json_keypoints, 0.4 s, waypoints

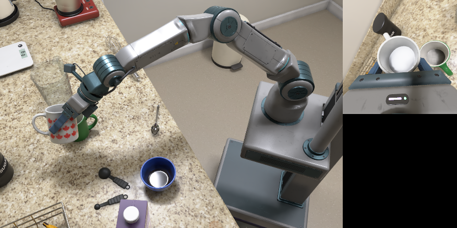R 697 474 161, 55 51 -66, 13 -83 -54, 82. Camera 212 889 921, 20 -58 -79, -94 -33 0
{"arm": {"points": [631.5, 412.1, 240.3, 690.6, 516.1, 188.5, 704.3, 431.2, 133.8]}}

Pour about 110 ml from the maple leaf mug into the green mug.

{"arm": {"points": [639.3, 390.5, 220.9, 695.1, 502.0, 190.2, 701.1, 442.4, 120.9]}}
